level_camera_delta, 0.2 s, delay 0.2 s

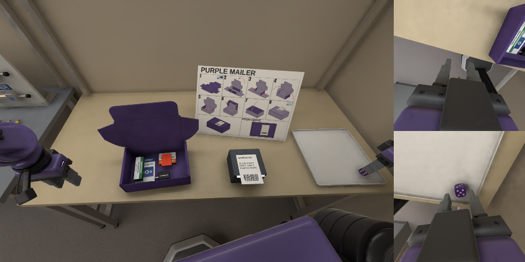R 667 584 284, 0 100 0, 92 0 40, 44. L -392 500 194, 0 100 1, 99 0 14, 40. Base. Head -16 52. Camera 643, 0 79 62, 100 0 0

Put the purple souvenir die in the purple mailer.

R500538500500501500500 L500500500 B500500500 E501500
